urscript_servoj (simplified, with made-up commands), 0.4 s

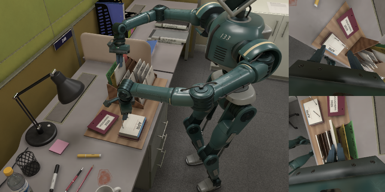R joints 78 52 -80 81 95 -75 -32, 552 -280 252, 12 30 -95, 85 -53 -6, 5. L joints 85 20 -93 59 -78 67 -145, 606 76 229, 8 -34 -94, -3 -94 33, 70. Torso joints 467. Base. Camera 703 883 1047, -18 -72 -67, -96 26 -2
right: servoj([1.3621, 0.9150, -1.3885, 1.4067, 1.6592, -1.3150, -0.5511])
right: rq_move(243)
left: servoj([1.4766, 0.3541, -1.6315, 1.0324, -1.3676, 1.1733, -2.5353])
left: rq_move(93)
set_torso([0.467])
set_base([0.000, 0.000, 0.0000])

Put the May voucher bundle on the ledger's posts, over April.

right: servoj([1.4455, 0.9489, -1.4649, 1.7801, 1.3258, -1.2220, -0.1951])
right: rq_move(254)
left: servoj([1.4759, 0.3536, -1.6320, 1.0326, -1.3684, 1.1723, -2.5348])
set_base([0.000, 0.000, -0.0002])
